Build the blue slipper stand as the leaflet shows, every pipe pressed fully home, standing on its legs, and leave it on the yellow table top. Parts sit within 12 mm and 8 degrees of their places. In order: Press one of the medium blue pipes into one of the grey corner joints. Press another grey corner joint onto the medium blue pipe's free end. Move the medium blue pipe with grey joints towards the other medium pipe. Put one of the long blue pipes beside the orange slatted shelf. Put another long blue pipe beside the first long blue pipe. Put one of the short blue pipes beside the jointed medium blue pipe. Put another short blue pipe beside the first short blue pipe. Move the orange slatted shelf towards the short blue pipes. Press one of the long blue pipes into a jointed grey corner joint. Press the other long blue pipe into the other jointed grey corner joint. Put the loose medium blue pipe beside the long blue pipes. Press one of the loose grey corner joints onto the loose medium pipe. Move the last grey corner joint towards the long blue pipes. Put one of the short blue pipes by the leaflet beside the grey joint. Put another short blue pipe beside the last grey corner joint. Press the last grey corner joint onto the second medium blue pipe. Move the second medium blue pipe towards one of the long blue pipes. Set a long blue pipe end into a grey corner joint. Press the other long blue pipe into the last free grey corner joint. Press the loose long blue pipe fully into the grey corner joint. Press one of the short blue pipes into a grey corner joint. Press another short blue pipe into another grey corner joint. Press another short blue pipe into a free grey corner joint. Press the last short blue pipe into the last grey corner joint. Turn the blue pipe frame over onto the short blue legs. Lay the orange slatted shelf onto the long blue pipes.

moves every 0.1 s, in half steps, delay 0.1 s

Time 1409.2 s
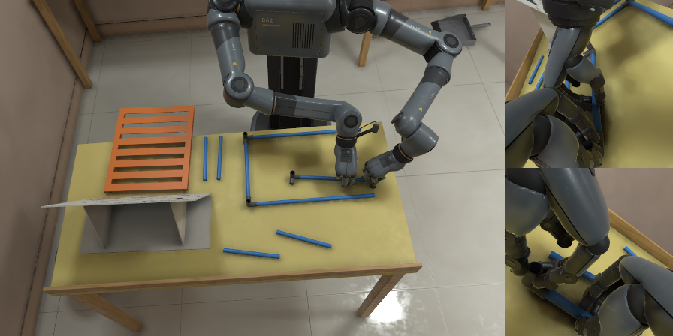C560 R560814418501600500487500401007t518535622i525558623m506559623r486543556e476756469 L582809417502600502597498526007t516466623i524442624m506442624r486457556e640756501

Rt500499500i500501500m500501500 Li500499500m500499500
Rt500499500i500502500m500502500 Lt500501500i500499500m500498500
Rt500499500i500503500m500502500 Lt500501500i500498500m500498500
R500502500t500498500i500503500m500503500 Lt500502500i500498500m500497500
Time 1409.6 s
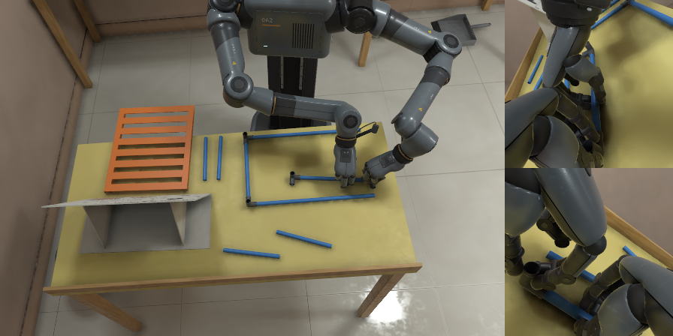C560 R559814417501600500486500401011t518533623i525560623m506561624r486543556e476756469 L582809417502600502597497525012t516468624i525440625m506440624r486457556e640756501

Rt499490500i501510501m500509500r500499504 Lt500509499i501490499m500491500r500501504
Rt499488500m500510500r500497506 L501504501t500511499i501484499m500488500r500501505
Rt499491501i501508501m500508501r500498507 Lt500509500i502483500m500491500r500501505
Rr500499506 Li501486501r500501505
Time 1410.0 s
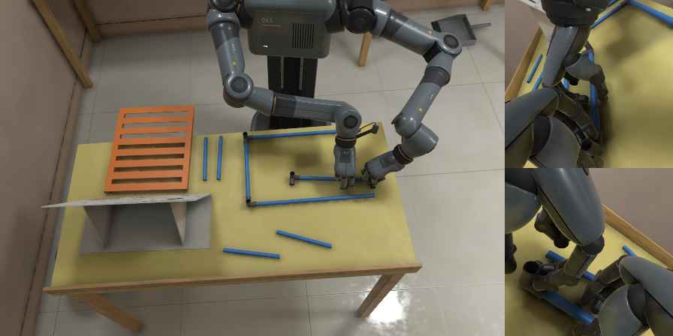C560 R560814417501600500486500401030t517523623i526569624m506570624r487541561e476756469 L583810418503600502597497526030t516477623i526431623m506430624r487458560e640756501

Rt500500501r500500504 Lt500501501i501491501r500501505
Rr500500503 Lr500501504
R500498500m500501500 L500500500
R500490500m500502500e498488496 L500492500i500498501
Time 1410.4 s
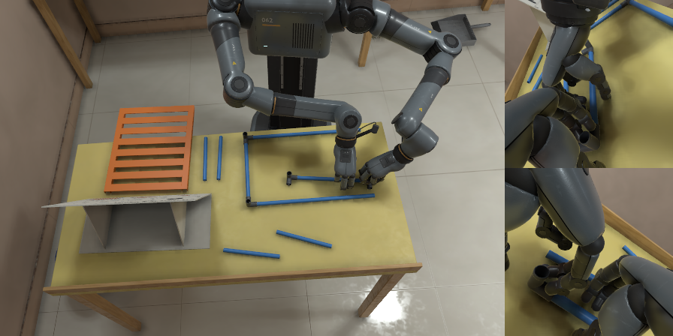C560 R560814417501600500486500401034t517521624i526572624m506571624r487540566e476756469 L583809418502600502597497526038t516479624i526421624m506427624r487460566e640756501

R499476499m500501500 L500478500i500500501
R497460500 L499460499i499506501
R489450503494500500500t500503499 L496452499499496501500t500497499i500505500m500503500
R472446504489500501500t501508499i500498500m500497500r500500499 L490454502496492504500i500505500
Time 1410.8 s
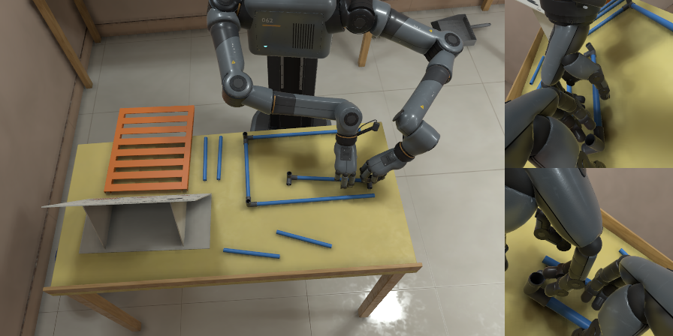C560 R559808417501600500486500401034t517522624i526572624m506573624r487540566e474752468 L583804417503600502597497526037t516479624i526423625m506427624r487460566e641753501

R454450507482500502500t500502500i500501500m500499500r500500501 L485466502495484509500t500499500i500503500m500500501
R437458511473500506500t500505499i500497499m500497499r500500499e433482494 L479478503492476512500t501495499i500504499m500501499
R423464514468500506500t500497500i500499500m500499500r500500501e425482497 L476488503491472513500t501500500i500503500m500501500
R417466515465500506500e419484503 L473492503490470515500t501497500i500503500m500502500
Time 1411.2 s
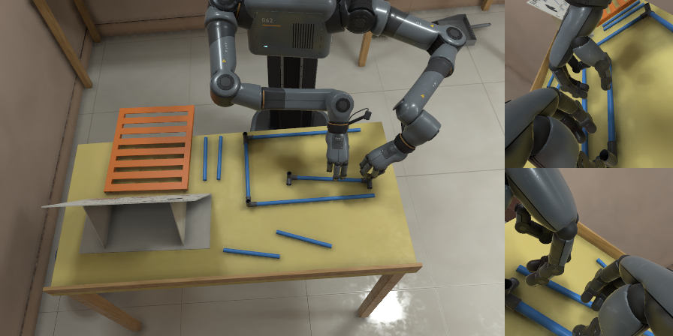C560 R548797419498599483486483402027t517527623i526570624m506570624r487540566e460748467 L579797418496600497592505539030t517475623i526428624m506430624r487460566e643752507

R414470515463500505500e420486509 L472494502488468516500t501492498i500505499m500505499r500500498
R414470515463500505500e426480511 L472496502488468516500t499500500i500501500m500500501r500500501
R413472513466500505500e426482517 L472496504491470516500t499503500r500500501
R413474513469500505500e425478521 L472494504490470515500i500499501m500498501
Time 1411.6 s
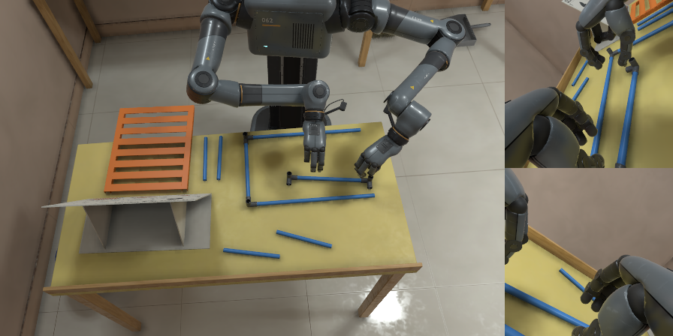C560 R530790421496590457488457411030t517524623i526570624m506570624r487540567e443745469 L573796418486598487579519559023t517471623i526431624m506432624r487460566e644753514

R409480512476498506500 L470496503491470513500t500503501m500499500
R404486511486494504500 L469500505495470512500
R400496510499492501500e397468558 L468504503499468507500
R396502509507488501500e398456572 L466506502504468501500
